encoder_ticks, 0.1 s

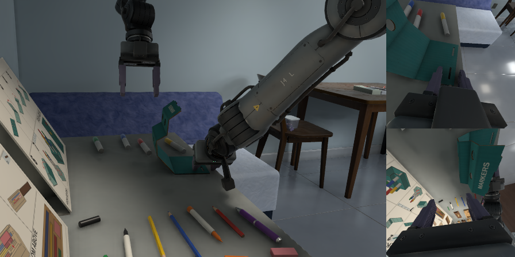R joints -14 61 -51 128 -24 -37 23, 170 -152 210, 13 43 -89, -96 29 0, 72. L joints -11 16 -61 66 -31 -4 -31, 15 -70 20, -20 -76 -62, -96 28 -3, 40. Torso joints 661. Base. Camera 483 683 362, -48 -84 -26, -88 48 6
1890,2745,1467,3504,1776,1628,2308,72,1925,2233,1351,2794,1699,2007,1693,40,661,0,0,2048

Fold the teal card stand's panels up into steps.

1890,2746,1468,3505,1775,1629,2311,72,1930,2226,1351,2776,1698,1996,1700,40,660,0,0,2048
